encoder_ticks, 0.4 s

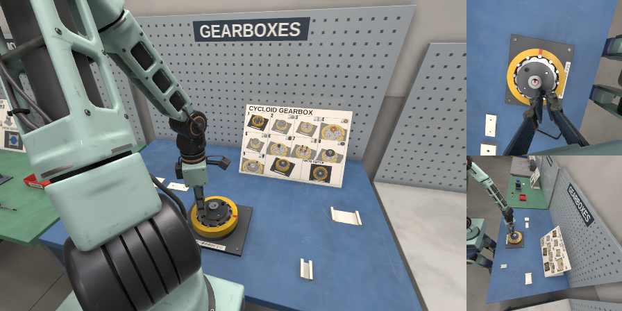R joints -57 28 -45 137 42 30 41, 339 91 100, -1 0 -100, -90 -45 1, 9. Torso joints 440. Base. Camera -72 -148 584, 80 25 -54, 28 -96 -3
1396,2365,1531,3606,2527,2388,2512,9,440,0,0,2048

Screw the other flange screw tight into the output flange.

1390,2365,1526,3606,2529,2387,2575,14,441,0,0,2048
